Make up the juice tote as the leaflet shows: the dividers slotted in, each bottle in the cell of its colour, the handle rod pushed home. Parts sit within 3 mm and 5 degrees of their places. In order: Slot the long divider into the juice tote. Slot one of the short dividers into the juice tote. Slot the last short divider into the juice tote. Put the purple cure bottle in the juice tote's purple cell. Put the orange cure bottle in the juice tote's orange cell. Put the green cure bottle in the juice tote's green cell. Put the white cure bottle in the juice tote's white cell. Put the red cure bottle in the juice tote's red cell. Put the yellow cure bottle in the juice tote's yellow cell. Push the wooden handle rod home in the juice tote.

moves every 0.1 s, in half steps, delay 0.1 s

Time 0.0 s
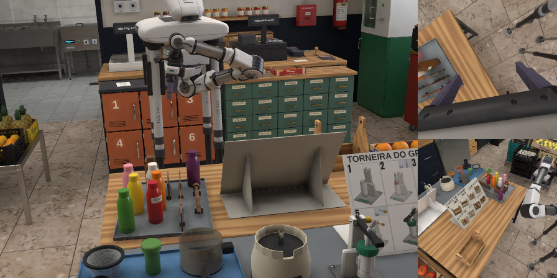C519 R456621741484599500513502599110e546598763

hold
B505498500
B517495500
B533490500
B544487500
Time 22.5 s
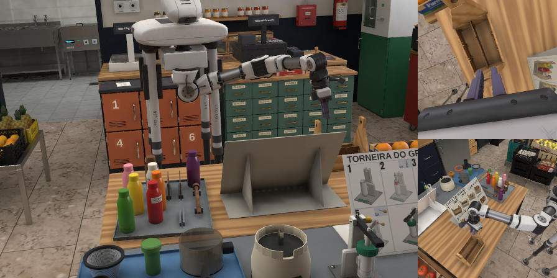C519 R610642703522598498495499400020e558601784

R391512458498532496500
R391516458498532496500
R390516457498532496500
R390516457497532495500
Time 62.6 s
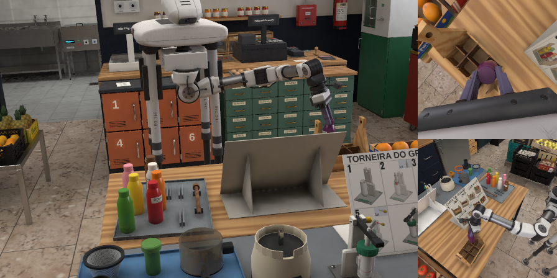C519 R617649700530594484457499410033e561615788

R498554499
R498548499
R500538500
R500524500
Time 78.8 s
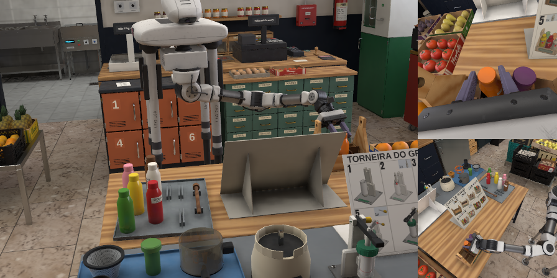C519 R633662700533554422408499461044e555649812

R500490500
R500478500
R494462498
R487452494
R469446487
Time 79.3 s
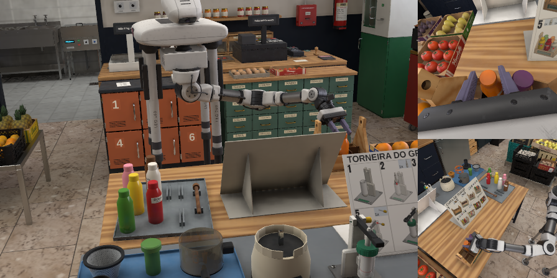C519 R633656700533554422408499461044e556645812

R451448477500500500504
R429460466
R413476458500502500500
R401488453
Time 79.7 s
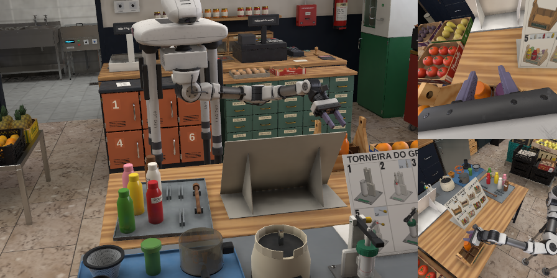C519 R621647695533554422408499461045e556640814

R395494451
R392496448497502500500
R391496447
R392496448
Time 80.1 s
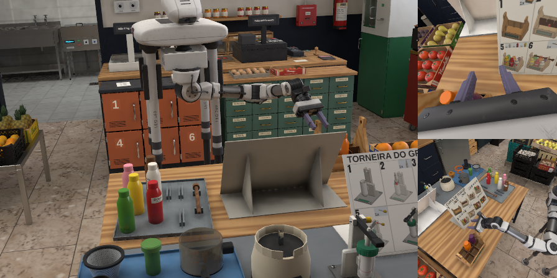C519 R600646684532553422408499462048e556640813

R392496448500502500500
R392496448
R392496448500502500504
R392496451500502500500e511492449
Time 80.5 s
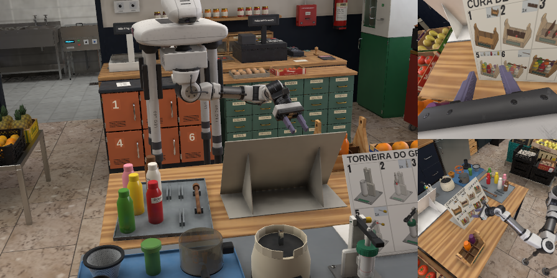C519 R578645673531553421407499463048e559640805

R392498451e511492441
R392496448498502499500e508494428
R392496448e506496421
R392496448499502502500e505492420
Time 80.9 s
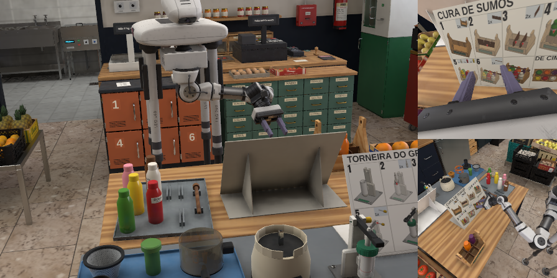C519 R556644663531553421407500464052e560638791

R394496449499502502500
R392496448500502500500
R392496448
R392496448498502499500
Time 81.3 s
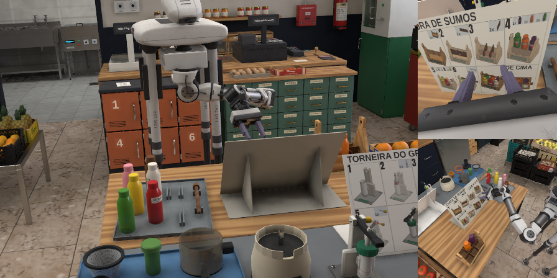C519 R534644652530553420407499464052e560636771

R394496449e476480398
R394496449
R394496449500502500504
R392496448
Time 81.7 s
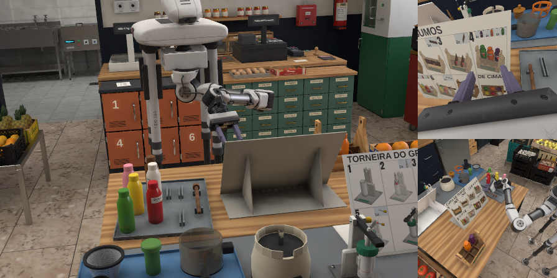C519 R512643641530552420406500465052e553633750

R391496450500502500500
R391496450498502499500
R394496449e433484409
R394496449497502500500e426482414
